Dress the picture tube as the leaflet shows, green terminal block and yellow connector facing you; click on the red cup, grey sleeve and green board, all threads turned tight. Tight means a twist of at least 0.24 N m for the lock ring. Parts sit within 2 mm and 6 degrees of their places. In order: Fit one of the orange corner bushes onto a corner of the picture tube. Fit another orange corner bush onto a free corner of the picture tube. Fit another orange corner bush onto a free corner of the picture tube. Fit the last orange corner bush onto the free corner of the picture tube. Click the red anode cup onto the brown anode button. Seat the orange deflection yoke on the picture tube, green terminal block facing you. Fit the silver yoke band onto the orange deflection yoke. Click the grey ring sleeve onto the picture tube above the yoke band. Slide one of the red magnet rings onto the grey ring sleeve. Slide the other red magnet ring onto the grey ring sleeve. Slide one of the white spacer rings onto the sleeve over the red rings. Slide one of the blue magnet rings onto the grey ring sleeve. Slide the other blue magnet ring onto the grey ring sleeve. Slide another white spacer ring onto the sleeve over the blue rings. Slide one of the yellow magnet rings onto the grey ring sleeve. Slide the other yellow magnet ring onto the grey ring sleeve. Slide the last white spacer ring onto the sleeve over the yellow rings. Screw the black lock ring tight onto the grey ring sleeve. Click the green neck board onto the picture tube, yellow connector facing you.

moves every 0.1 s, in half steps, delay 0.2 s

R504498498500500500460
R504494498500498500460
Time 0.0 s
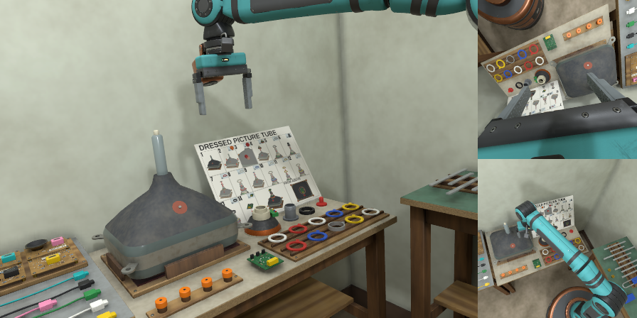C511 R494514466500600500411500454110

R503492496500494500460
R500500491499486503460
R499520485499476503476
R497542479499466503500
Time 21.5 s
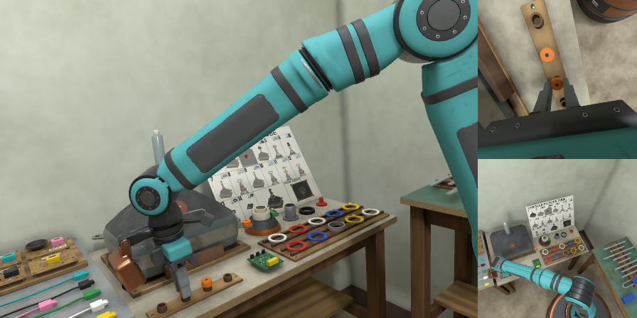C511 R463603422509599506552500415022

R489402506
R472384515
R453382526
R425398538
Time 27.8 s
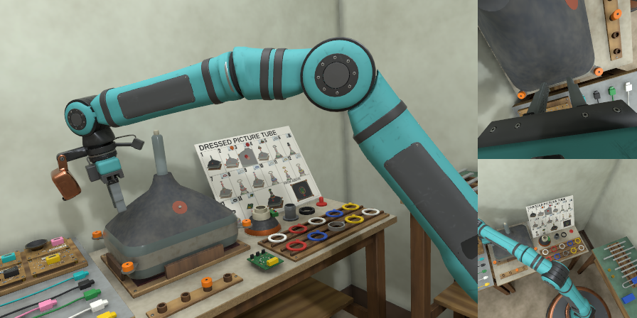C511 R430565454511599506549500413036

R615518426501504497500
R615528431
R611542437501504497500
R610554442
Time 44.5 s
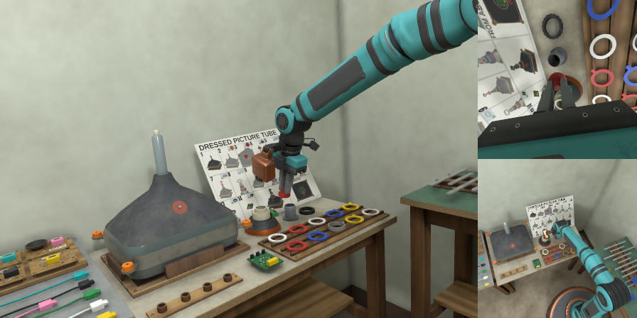C511 R525581514483595525556530423014

R404454404518498516500
R404456404518500516500
R403458405517500514500
R403460405517500514500
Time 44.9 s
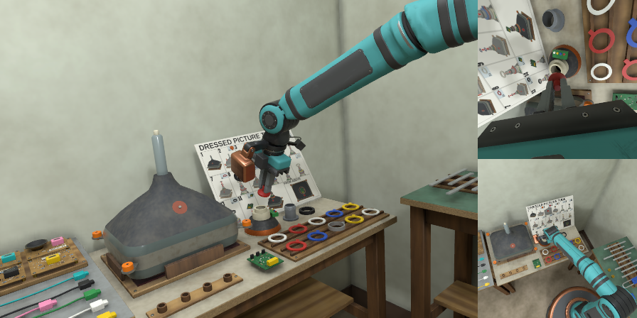C511 R509574498475591534553542427014

R403462405517498514500
R402462403517498514500
R404464402518498513500
R402464403518500513500
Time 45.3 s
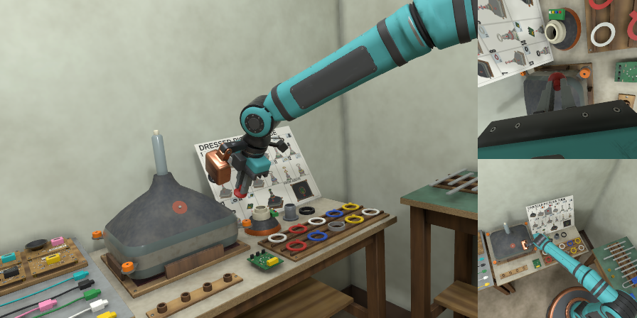C511 R493567482469585543550553431014

R404464404518500513500
R405464406517500514500
R410468410517498514500
R422478428514498513500
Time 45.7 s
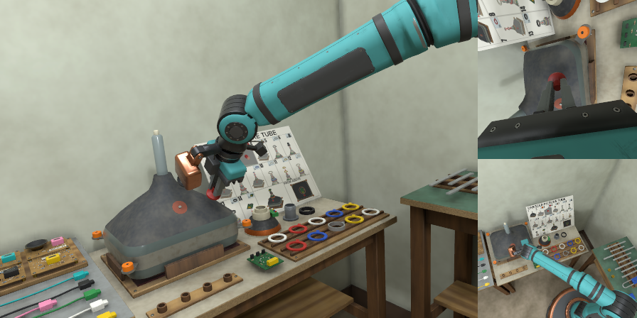C511 R474561464463576553545565438014

R439488451510498510500
R462496475506500506500
R479500491504500503500
R493502499
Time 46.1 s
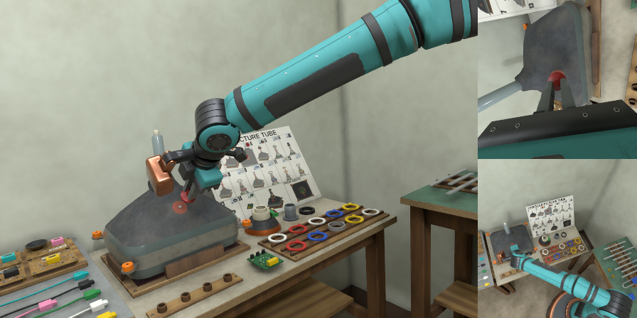C511 R464559456459571557542570442014

hold
hold
hold
hold
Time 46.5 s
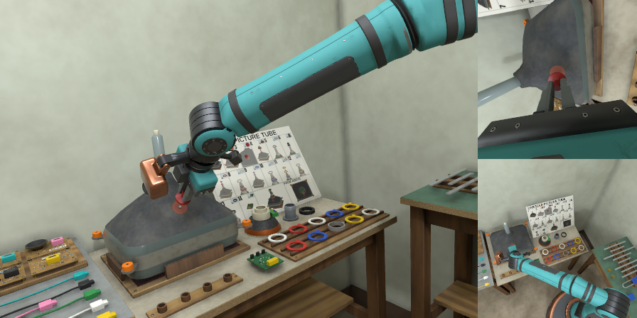C511 R463560456459571557541571443014

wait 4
R504496500
R505496502
hold
hold
R502498499
hold
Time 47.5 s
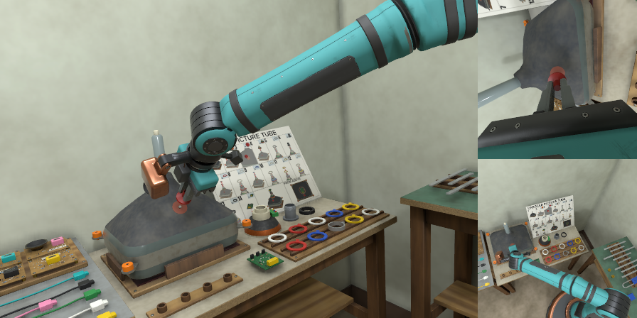C511 R464560456459571557541571443014

hold
R497506506
R492516514
R485526522
R482530526
R486526524
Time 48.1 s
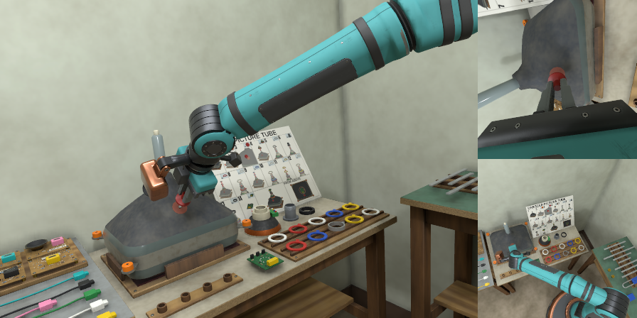C511 R462563458459571557542571443014

R488524520
R489518517
R491518516
R491518516
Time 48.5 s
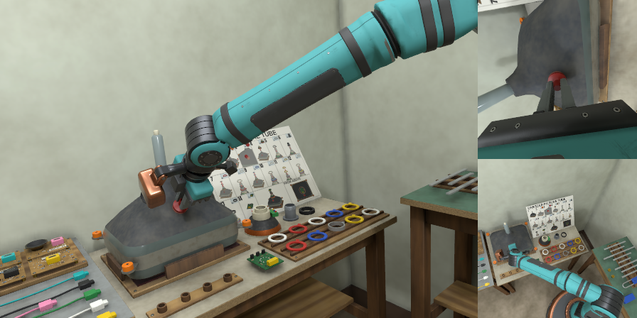C511 R459567462459571557541571443014

R487522518
R487522518
hold
R496512509
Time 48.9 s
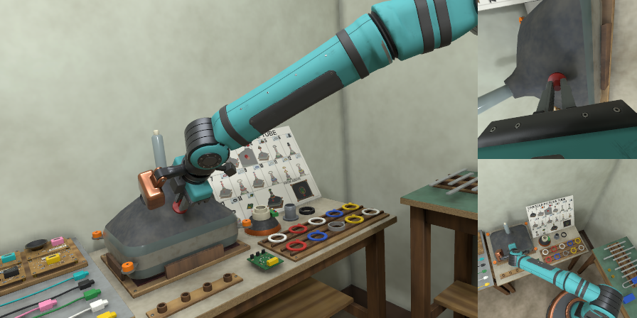C511 R459568463458571557541571443014

R499502503
R504496498
R506492494
hold
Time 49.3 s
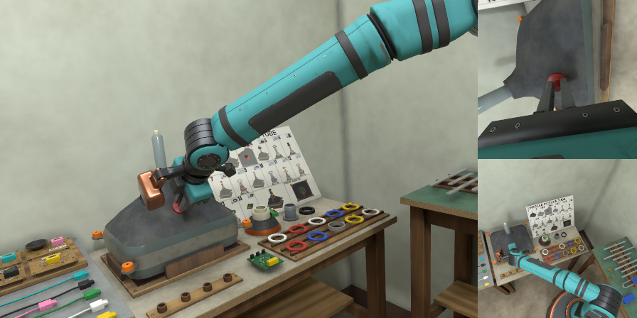C511 R459568463459571557541571443014

hold
hold
R508488493
R510484490
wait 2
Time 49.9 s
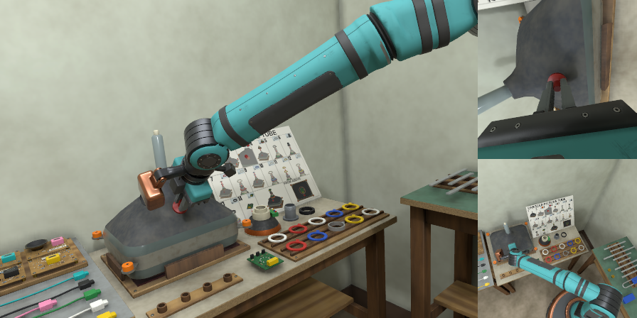C511 R459568463458571557541571443014

R508488493
hold
hold
hold
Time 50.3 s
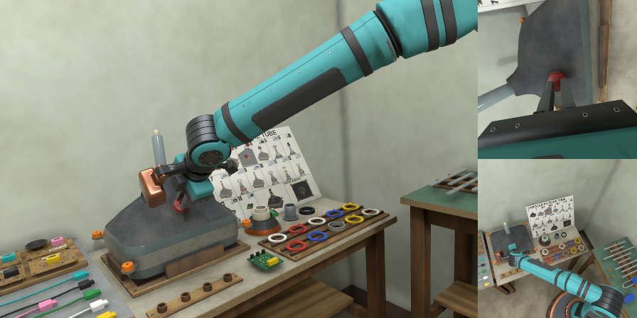C511 R460566461459571557542571443014

R504494498
hold
hold
hold
R499502503
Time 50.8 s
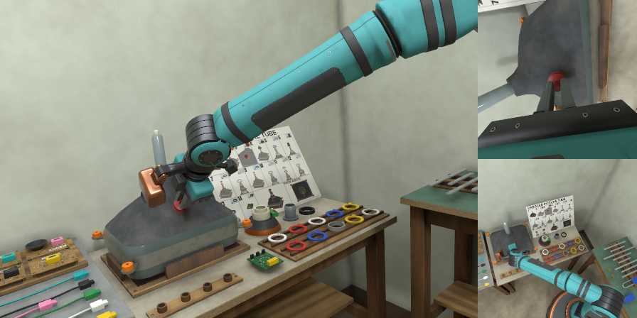C511 R460566461459571557541571443014

R497506506
R492514514
R489520517
R488524520
R486524521
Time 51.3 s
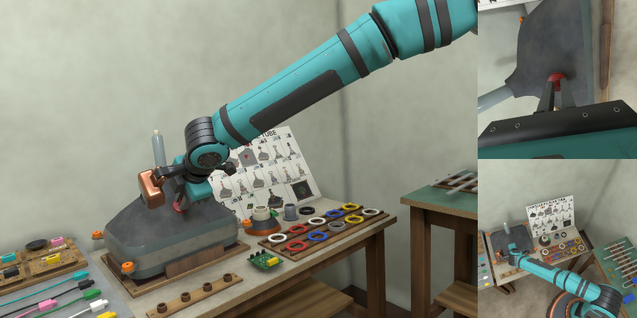C511 R459568463459571557541571443014

R485526522
R486524521
R491516512
R497506504
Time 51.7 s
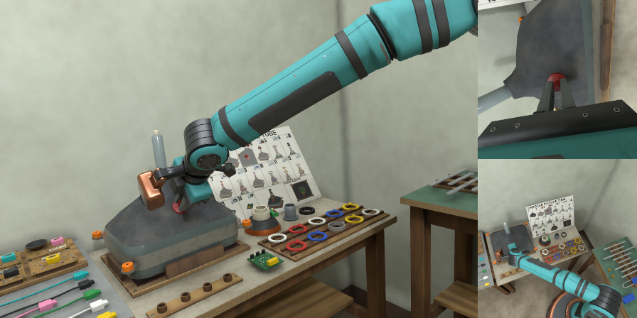C511 R459568463459571557541571443014

R502498499
R505494497
R505492497
hold
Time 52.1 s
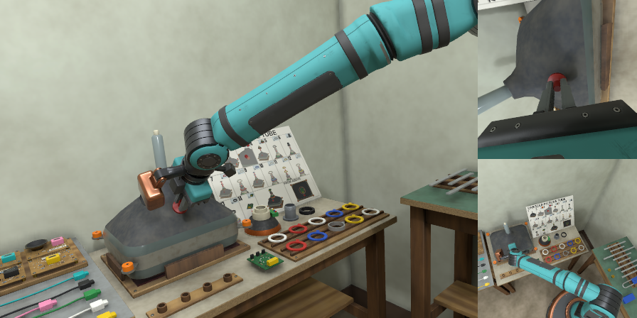C511 R459568463459571557541571443014

hold
R503494501500500500515
hold
R507488492
R514480483
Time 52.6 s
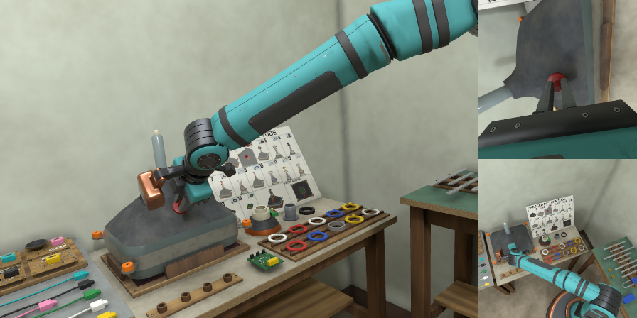C511 R459567463458571557541571443029

R522468477501500497500
R529464478502496495530
R534470495503488489500
R544482517506480481500
